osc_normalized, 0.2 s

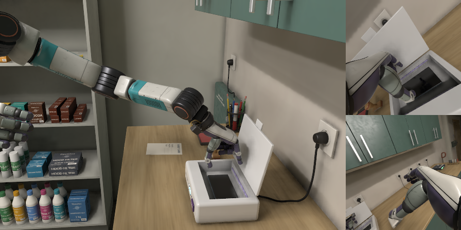R 463 37 402, 39 83 -39, 91 -30 27, 93, tips 15 -10 122, 21 103 119, 4 105 123, -13 105 119, -28 101 98. L 565 561 127, 4 4 -100, -72 -69 -6, 49, tips 15 -1 122, 15 -94 121, 7 -35 86, -8 -30 75, -18 -31 67. Camera 971 -171 592, -60 72 -35, 76 64 0

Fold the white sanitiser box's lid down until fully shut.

[0.000, 0.000, 0.000, 0.000, 0.000, 0.000, -1.00, 0.000, 0.000, 0.000, 0.000, 0.000, 0.000, 0.000, 0.000, 0.000, 0.000, 0.000, 0.000, 0.000, 0.000, 0.000, 0.031, 0.005, 0.257, 0.106, -0.122, -0.036, -0.05, 0.000, 0.000, 0.000, 0.000, 0.000, 0.000, 0.000, 0.000, 0.000, -0.002, -0.001, 0.008, -0.002, -0.005, 0.006]
